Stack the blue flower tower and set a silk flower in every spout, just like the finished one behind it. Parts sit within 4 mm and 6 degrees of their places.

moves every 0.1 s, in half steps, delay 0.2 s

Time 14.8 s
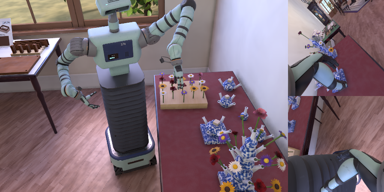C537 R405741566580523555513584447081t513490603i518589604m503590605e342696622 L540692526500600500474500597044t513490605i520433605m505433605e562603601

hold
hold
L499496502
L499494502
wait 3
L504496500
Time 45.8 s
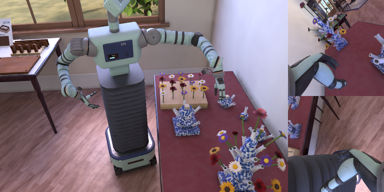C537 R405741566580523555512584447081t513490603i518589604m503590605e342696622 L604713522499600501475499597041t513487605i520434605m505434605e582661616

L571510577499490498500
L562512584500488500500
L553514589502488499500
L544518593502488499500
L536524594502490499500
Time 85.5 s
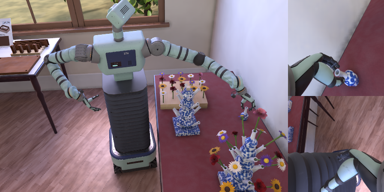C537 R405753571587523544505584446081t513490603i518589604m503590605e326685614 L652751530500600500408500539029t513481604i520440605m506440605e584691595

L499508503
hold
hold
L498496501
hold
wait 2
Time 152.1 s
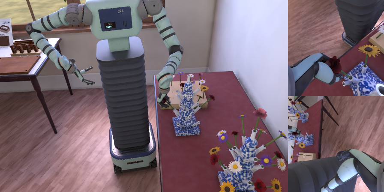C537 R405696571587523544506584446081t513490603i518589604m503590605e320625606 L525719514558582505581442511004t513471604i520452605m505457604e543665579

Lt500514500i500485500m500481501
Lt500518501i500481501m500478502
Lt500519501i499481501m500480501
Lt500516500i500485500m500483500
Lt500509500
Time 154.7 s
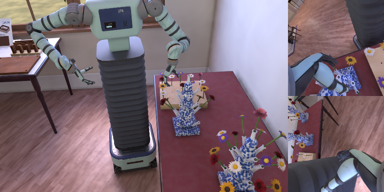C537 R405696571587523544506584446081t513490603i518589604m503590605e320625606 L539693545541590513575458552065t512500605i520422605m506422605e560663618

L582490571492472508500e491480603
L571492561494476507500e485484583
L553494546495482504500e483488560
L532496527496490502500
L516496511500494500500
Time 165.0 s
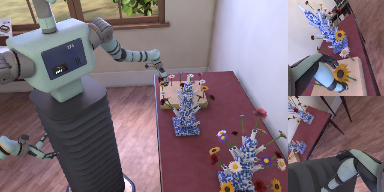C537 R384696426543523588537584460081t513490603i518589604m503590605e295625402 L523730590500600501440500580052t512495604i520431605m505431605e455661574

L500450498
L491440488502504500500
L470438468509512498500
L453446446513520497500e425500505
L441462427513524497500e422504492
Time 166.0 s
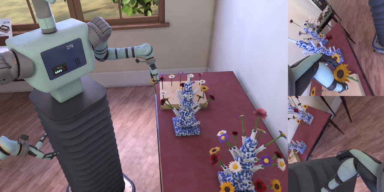C537 R384696426543523588537584460081t513490603i518589604m503590605e295625402 L505709564507598519462485591052t512495604i520431605m505431605e424660574

L465496397515524497500e482498496
L471496395515524497500e497510487
L480496393515524497500e514522477
L491498391515524497500e538520488
L498500393515526497500e555524484
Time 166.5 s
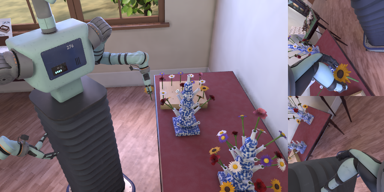C537 R384696426543523588537584460081t513490603i518589604m503590605e295625402 L496708536516593532482471594052t512495604i520431605m505431605e421663568

L506500395515524497500e562536461
L516500395515524497500e569544442
L525502395515524497500e576542431
L532504397515524497500t502485500e577536424
L541504403515524495500e578528420
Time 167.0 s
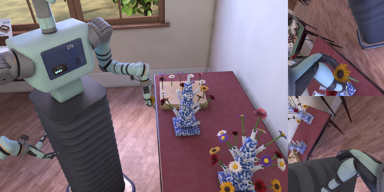C537 R384696426543523588537584460081t513490603i518589604m503590605e295625402 L500708508527587542502456590052t512495604i520431605m505431605e439673557

L549506407515524495500
L557512413515524497500
L565518423515522497500
L561524449511518496500
L545528484507512497500
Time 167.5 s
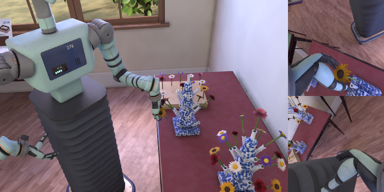C537 R384696426543523588537584460081t513490603i518589604m503590605e295625402 L515712484539579548520442579052t513495605i520431605m505431605e462677536

L525524506502508499500
L510514509
hold
Lt500485499
hold
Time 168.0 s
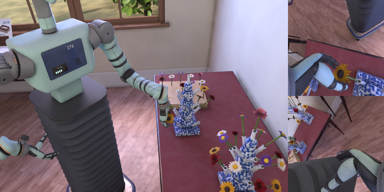C537 R384696426543523588537584460081t513490603i518589604m503590605e295625402 L522717482543576548524439575052t513495605i520431605m505431605e468675534

hold
hold
hold
L499500506
hold
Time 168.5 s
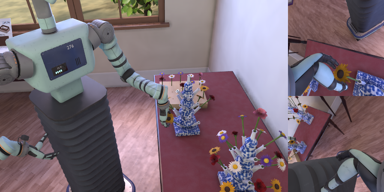C537 R384696426543523588537584460081t513490603i518589604m503590605e295625402 L522717482543576548524439576051t512495605i520431605m505431605e468675535

hold
hold
L503502503498500500500
L505506503498502500500
L508510508498502500500
L511516513
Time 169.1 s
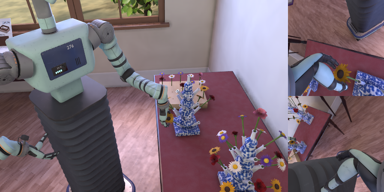C537 R384696426543523588537584460081t513490603i518589604m503590605e295625402 L522718483543577547524440576051t512495605i520431605m505431605e468675536

L515524516498500500500
L518528519
L518526519
L517522516
L511516513
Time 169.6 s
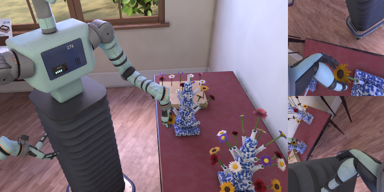C537 R384696426543523588537584460081t513490603i518589604m503590605e295625402 L526724487544577546524440576051t512495605i520431605m505431605e469674539

L506510508
L503506505
hold
hold
hold
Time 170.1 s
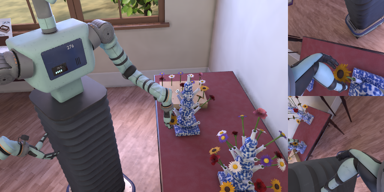C537 R384696426543523588537584460081t513490603i518589604m503590605e295625402 L528728489544577546524440576052t512495605i520431605m505431605e470673540

L502498500498498500500t501488500i500506500m500505499
L502498500497496497500t500496500i500502500m500502500
Lt500501500i500499500m500499500
Lt500501500m500499500
Lt500502500i500498500m500498500
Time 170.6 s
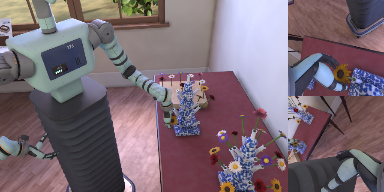C537 R384696426543523588537584460081t513490603i518589604m503590605e295625402 L528728489544577546522441578053t512496605i521430605m505431605e470674540

Lt500502500i500497500m500497500
Lt500506500i500492500m500492500
Lt501510499i499490500m500487500
Lt501508500i499489500
Lt501503500
Li500497500
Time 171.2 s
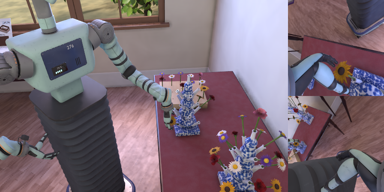C537 R384696426543523588537584460081t513490603i518589604m503590605e295625402 L528728489544577546522441578075t512506604i520419605m505418605e470674540

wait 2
L500496500
L493488494
L486476489
L478460480498494500500
L472446481496488499500e475512484
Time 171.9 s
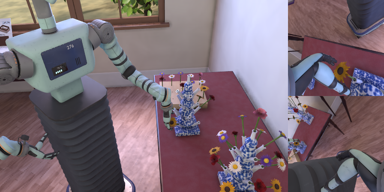C537 R384696426543523588537584460081t513490603i518589604m503590605e295625402 L526726488544577546522441578077t513505605i520416605m505416605e469674540

L464432494492478498500
L458426513488468497500
L459426536486464497500
L463432553486464497500
L469444569486464497500
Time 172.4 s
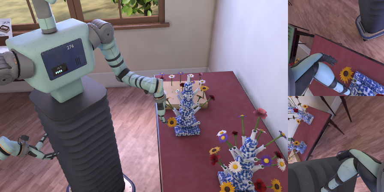C537 R384696426543522588537584460081t513490603i518589604m503590605e295625402 L516708488536581547502449586077t513505605i520416605m505416605e458677540

L477456579486464497500
L484466587488464497500
L491476592488464497500e453482561
L497484594486464497500e458472574
L502490595486466497500
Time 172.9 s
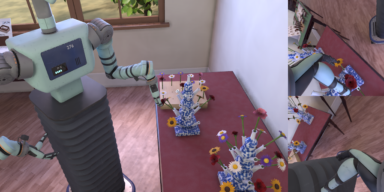C537 R384696426543523588537584460081t513490603i518589604m503590605e295625402 L509697510523586546471461588077t513505605i520416605m505416605e442675552

L505496594486466497500
L509500594488464497500
L511504595488464497500
L513508593486466497500e455480518
L513510593487466495500e463474526
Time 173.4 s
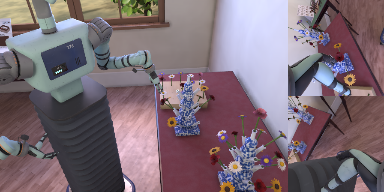C537 R384696426543523588537584460081t513490603i518589604m503590605e295625402 L509697536511591539442474577077t513505605i520416605m505416605e429667565

L515512592489466495500e473468537
L517514592486464497500
L520516591486464497500
L520518589489466495500
L520518589489466495500
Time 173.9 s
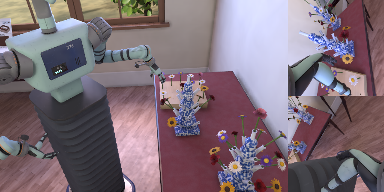C537 R384696426543523588537584460081t513490603i518589604m503590605e295625402 L512701561502596528419485556077t513505605i520416605m505416605e422661572

L522520589487466495500e506502499
L523522587486466497500e515506497
L523526586486464497500
L523528586488464497500
L523528586488466497500
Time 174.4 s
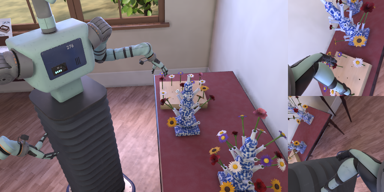C537 R384696426543523588537584460081t513490603i518589604m503590605e295625402 L517707586499599515404495528077t513505605i520416605m505416605e425661573

L524530584489466495500
L526536582489464495500
L523540575488466497500
L517542549490476498500
L509540523496484499500
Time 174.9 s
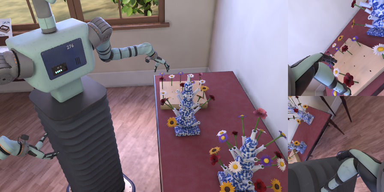C537 R384695426543523588537584460081t513490603i518589604m503590605e295625402 L522717610499600502400500495077t513505605i520416605m505416605e437661575

L505526505500492500500
L503510497e509510490
L501502496
hold
hold
